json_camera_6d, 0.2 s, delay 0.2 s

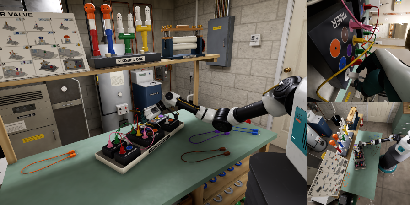R -63 124 1077, -56 54 64, -62 24 -75, 6, tips 10 34 122, 15 66 126, 6 45 63, -10 42 57, -22 42 51. Base. Camera 547, -6 -94 -32
{"arm": {"position": [-0.063, 0.124, 1.077], "rotation": [0.552, 0.809, -0.199, -0.621, 0.241, -0.746], "gripper": 0.006, "thumb": [0.010, 0.034, 0.122], "index": [0.015, 0.066, 0.126], "middle": [0.006, 0.045, 0.063], "ring": [-0.010, 0.042, 0.057], "little": [-0.022, 0.042, 0.051]}, "base": [0.000, 0.000, 0.000]}

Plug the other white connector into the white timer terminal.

{"arm": {"position": [-0.066, 0.114, 1.073], "rotation": [0.553, 0.809, -0.200, -0.622, 0.240, -0.746], "gripper": 0.008, "thumb": [0.014, 0.030, 0.124], "index": [0.015, 0.064, 0.125], "middle": [0.007, 0.044, 0.070], "ring": [-0.010, 0.041, 0.064], "little": [-0.022, 0.039, 0.058]}, "base": [0.000, 0.000, 0.000]}
